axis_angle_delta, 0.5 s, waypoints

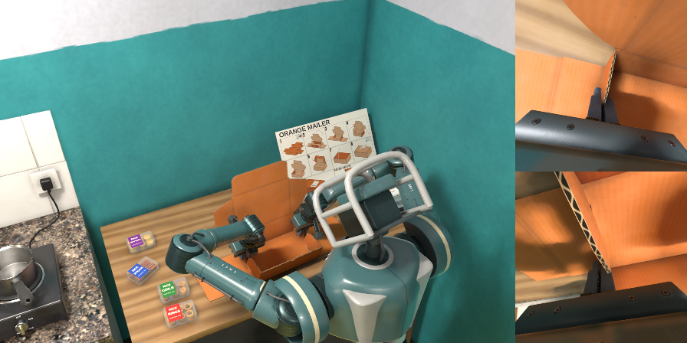R 476 -103 37, 38 -1 -93, 3 100 0, 3. L 485 132 37, 38 -1 -93, -3 -100 0, 3. Base. Camera -595 666 1252, 71 -40 -58, -51 -86 -3

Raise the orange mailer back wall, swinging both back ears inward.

right position: -0.1 -0.2 -0.9; rotation: -0.06 1.00 0.00 1.2; gripper: 0.0
left position: -0.5 0.1 0.1; rotation: 0.09 0.27 -0.96 0.2; gripper: 3.9
base: 0.0 0.0 0.0
